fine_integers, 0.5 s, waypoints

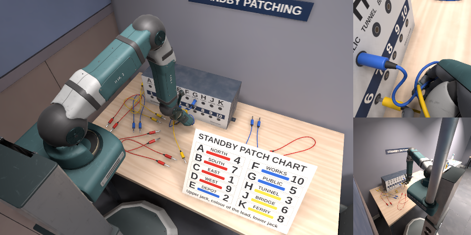R 554 -110 68, 62 44 -65, -6 -80 -60, 13, tips 17 27 106, 17 67 107, 7 43 74. Base. Camera -154 -431 963, 58 30 -76, 41 -91 -5
55389,-11024,6764,-23974,3558,-8140,1320,1733,2691,10582,1730,6679,10735,654,4343,7366,0,0,0

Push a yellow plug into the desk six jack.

56181,-9847,5095,-23974,3287,-8026,568,1734,2949,10643,1712,6495,10789,638,4304,7441,0,0,2
